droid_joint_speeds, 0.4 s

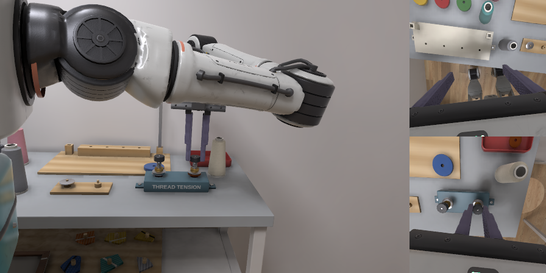R joints -21 81 33 111 -94 104 -143, 335 -485 86, 0 0 -100, -36 -93 0, 24. L joints 112 24 -86 106 -67 97 -96, 368 53 208, 0 0 -100, 0 -100 0, 128. Torso joints 290. Base. Camera -343 -218 316, 89 -38 -24, -38 -92 6

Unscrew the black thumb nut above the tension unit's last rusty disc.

[0.06, -0.02, -0.04, 0.00, -0.01, 0.03, 0.48, 0.72, 0.00, 0.00, 0.00, 0.00, 0.00, 0.00, 0.00, 0.00, 0.000, 0.000, 0.000, 0.000]
